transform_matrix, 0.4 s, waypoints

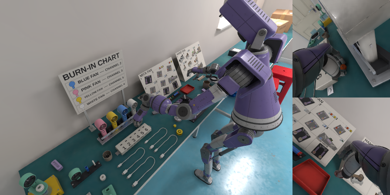R 468 -177 123, 41 2 -91, 90 15 41, 45, tips 15 17 124, 24 77 125, 6 77 125, -10 40 66. L 487 475 18, 0 0 -100, -1 -100 0, 16, tips 15 -28 124, 24 -60 125, 7 -58 126, -10 -40 66. Base. Camera -98 918 899, 56 -51 -65, -70 -71 -5
right matrix: -0.146 0.900 0.411 0.468 0.988 0.153 0.016 -0.177 -0.049 0.408 -0.912 0.123; gripper: 0.045; thumb: 0.015 0.017 0.124; index: 0.024 0.077 0.125; middle: 0.006 0.077 0.125; ring: -0.010 0.040 0.066
left matrix: 1.000 -0.010 -0.001 0.487 -0.010 -1.000 -0.001 0.475 -0.001 0.001 -1.000 0.018; gripper: 0.016; thumb: 0.015 -0.028 0.124; index: 0.024 -0.060 0.125; middle: 0.007 -0.058 0.126; ring: -0.010 -0.040 0.066
base: 0.000 0.000 0.000

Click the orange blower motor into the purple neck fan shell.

right index: 0.024 0.076 0.125; middle: 0.007 0.076 0.125
left matrix: 0.999 -0.045 0.009 0.485 -0.045 -0.999 0.013 0.468 0.009 -0.014 -1.000 0.034; gripper: 0.000; thumb: 0.016 -0.038 0.122; index: 0.023 -0.053 0.124; middle: 0.006 -0.055 0.124; ring: -0.010 -0.040 0.061
